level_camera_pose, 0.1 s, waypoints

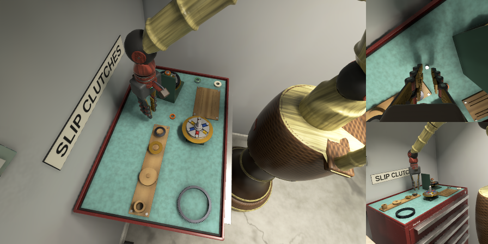R -86 560 388, 0 100 0, 63 0 77, 22. Camera 609, 7 85 52, 100 -8 0
R478640347500600500563500577022

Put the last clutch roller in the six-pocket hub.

R478644347500600500563500577022
